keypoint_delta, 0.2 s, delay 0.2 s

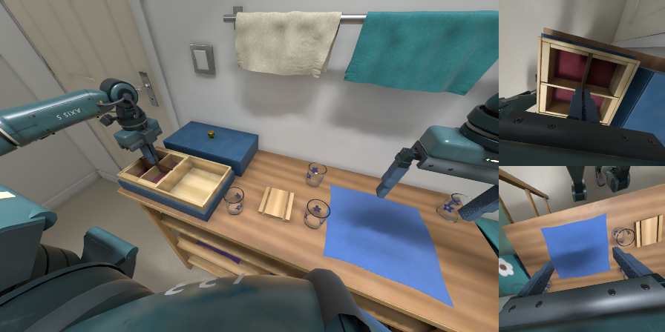R 296 232 171, 0 100 0, -93 0 38, 110. L -317 349 422, 1 100 -1, 38 0 93, 3. Base. Head 22 42. Camera 434, 0 67 74, 100 0 0

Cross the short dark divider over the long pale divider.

L500511500499500496502500504 B500500500
